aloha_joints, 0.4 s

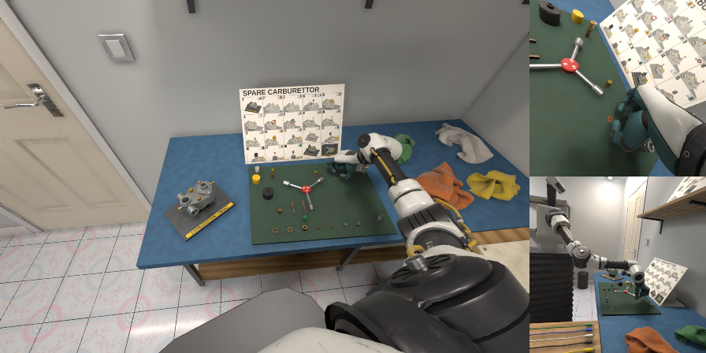R joints 17 48 65 72 -61 -46, 457 -552 31, 0 0 -100, 94 35 0, 8, tips 17 31 106, 18 64 108, 7 44 74, -10 40 66, -21 39 59. Torso joints 395. Base. Head -26 49. Camera 67 -40 694, 58 -28 -76, -43 -90 0
[0.290, 0.845, 1.129, 1.253, -1.057, -0.805, 0.08, 0.017, 0.031, 0.106, 0.018, 0.064, 0.108, 0.007, 0.044, 0.074, -0.010, 0.040, 0.066, -0.021, 0.039, 0.059, 0.395, 0.000, 0.000, 0.000, -0.448, 0.851]

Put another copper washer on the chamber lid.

[0.305, 0.825, 1.096, 1.242, -1.050, -0.831, 0.08, 0.017, 0.031, 0.106, 0.017, 0.063, 0.108, 0.006, 0.044, 0.074, -0.010, 0.040, 0.066, -0.021, 0.039, 0.059, 0.395, 0.000, 0.000, 0.001, -0.446, 0.851]
